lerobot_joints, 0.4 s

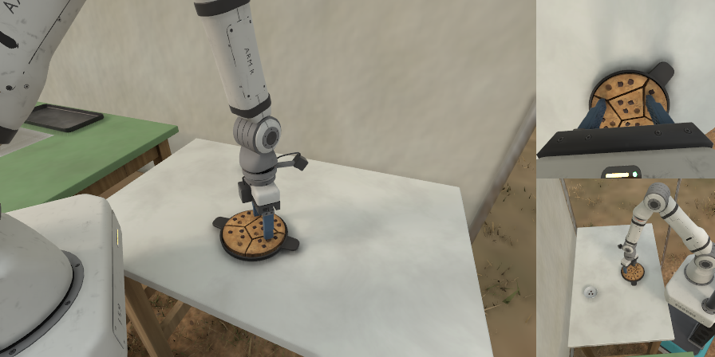R joints -18 40 127 0 13 24, 451 124 32, 1 0 -100, -11 -99 0, 70. Torso joints 577. Base. Camera 270 -317 469, 34 76 -56, 90 -43 -3
{"j1.pos": -17.6, "j2.pos": 40.3, "j3.pos": 126.6, "j4.pos": -0.4, "j5.pos": 12.8, "j6.pos": 24.5, "grip.pos": 64, "t1.pos": 576.6, "forward.pos": 0.0, "left.pos": 0.0, "turn_left.pos": 0.0}

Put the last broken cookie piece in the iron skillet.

{"j1.pos": -17.5, "j2.pos": 39.5, "j3.pos": 126.7, "j4.pos": -0.4, "j5.pos": 13.5, "j6.pos": 24.4, "grip.pos": 60, "t1.pos": 576.7, "forward.pos": -0.2, "left.pos": 0.0, "turn_left.pos": 0.0}
